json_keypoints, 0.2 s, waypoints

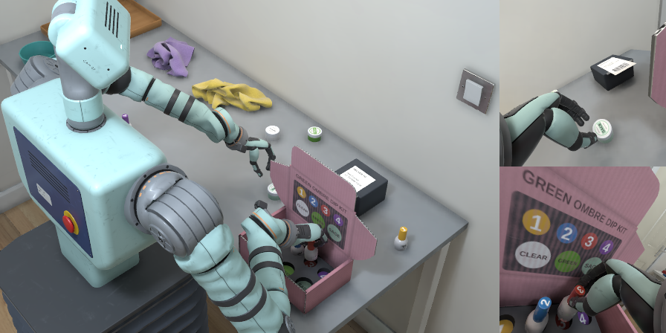R 435 -165 855, 38 17 -91, 76 -62 21, 11, tips 12 25 104, 17 50 106, 3 48 105. L 531 101 851, -1 -36 -93, -100 1 1, 22, tips 12 -22 105, 17 -57 105, 3 -56 105. Base. Camera -406 -879 2070, 50 56 -67, 74 -67 0
{"right": {"points": [389.5, -185.8, 963.8, 423.5, -155.6, 851.6, 447.4, -175.0, 858.1], "thumb": [12.4, 25.2, 104.5], "index": [17.2, 50.5, 105.6], "middle": [2.6, 48.1, 105.2]}, "left": {"points": [532.2, 144.0, 962.7, 509.9, 100.9, 851.0, 551.6, 100.4, 850.7], "thumb": [12.3, -22.3, 104.6], "index": [17.5, -56.6, 105.5], "middle": [3.4, -56.5, 104.8]}, "base": [0.0, 0.0, 0.000]}

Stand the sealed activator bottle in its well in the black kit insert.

{"right": {"points": [389.5, -185.9, 963.9, 427.8, -159.2, 852.9, 443.2, -171.7, 857.0], "thumb": [14.1, 41.2, 99.5], "index": [17.0, 38.9, 100.9], "middle": [3.1, 44.6, 103.8]}, "left": {"points": [546.2, 146.6, 959.2, 524.4, 103.6, 847.3, 566.0, 103.3, 847.1], "thumb": [12.2, -22.4, 104.6]}, "base": [0.1, -0.1, 0.000]}
